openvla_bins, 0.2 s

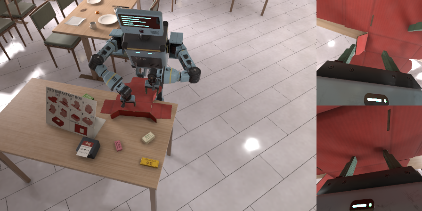R -237 -8 1853, 2 45 89, -100 -8 6, 78. L -52 -102 1846, -5 65 76, -99 -11 3, 77. Base. Camera 1410, 0 -66 -76

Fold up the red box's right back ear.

128 128 128 128 128 128 185 114 125 126 128 118 136 176 128 128 128
